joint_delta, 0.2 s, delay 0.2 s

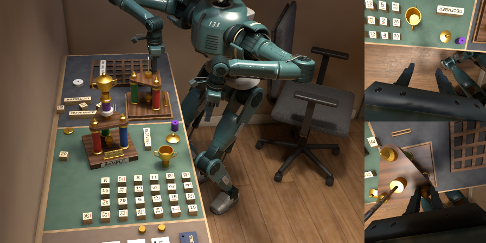R joints 106 35 -97 127 -79 84 120, 323 -93 179, 1 0 -100, -48 -87 0, 24. L joints 131 77 -123 118 -79 84 -2, 391 337 206, 11 -9 -99, -65 -76 -1, 54. Torso joints 330. Base. Camera 1368 1315 1202, -52 -60 -60, -77 63 4

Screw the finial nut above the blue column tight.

R474503526500490520162515 B500500500
